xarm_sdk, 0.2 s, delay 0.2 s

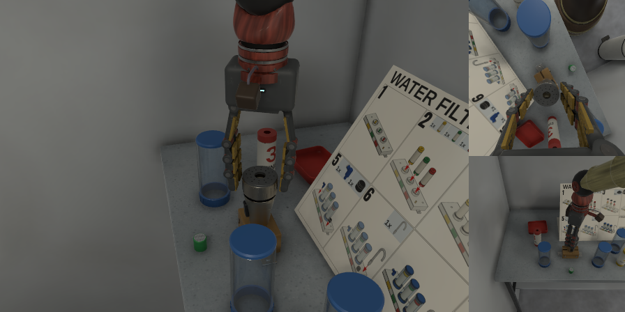R 708 142 131, 0 1 -100, -67 74 0, 63. Camera 397 -246 474, 48 70 -53, 82 -57 -1
arm.set_servo_cartesian([707.8, 141.6, 131.1, 179.8, 0.3, -137.7])
arm.set_gripper_position(405)

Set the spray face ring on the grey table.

arm.set_servo_cartesian([707.6, 142.1, 130.9, 179.7, -0.1, -189.8])
